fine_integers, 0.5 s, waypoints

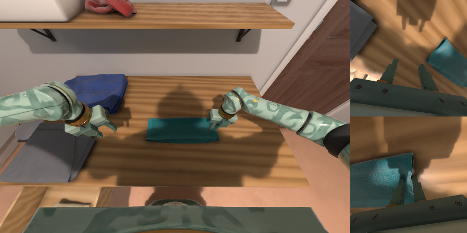R 478 -195 776, 0 15 -99, 1 -99 -15, 19. L 387 259 905, 16 -12 -98, 39 -91 17, 48. Base. Head 0 54. Camera 152 0 1327, 58 0 -81, 0 -100 0
47817,-19531,77588,-29863,-162,-50,1862,38657,25882,90496,29205,6116,1967,4801,0,0,0,-7,9501

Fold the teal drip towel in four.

47722,-18679,77434,-29825,-171,-71,526,38687,25886,90492,29206,6116,1962,4801,-15,-6,2,-7,9497
